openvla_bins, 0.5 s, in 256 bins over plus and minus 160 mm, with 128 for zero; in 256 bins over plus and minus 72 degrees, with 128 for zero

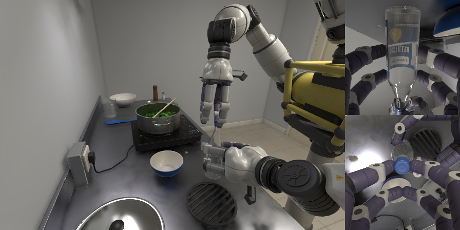R 156 22 657, -8 99 14, -8 13 -99, 24, tips 30 -25 233, 29 25 233, -29 10 227, -29 -10 227. L 178 152 662, -31 1 95, -95 -3 -31, 57, tips 30 40 234, 29 -42 234, -29 -42 234, -29 40 234. Camera 526, -1 -93 -37

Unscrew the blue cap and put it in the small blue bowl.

129 128 122 130 102 124 12 128 130 128 128 125 128 128 127 129 128 129 129 128 128 128 128 128 128 53 128 128 128 128 129 128 128 128 128 128 129 129
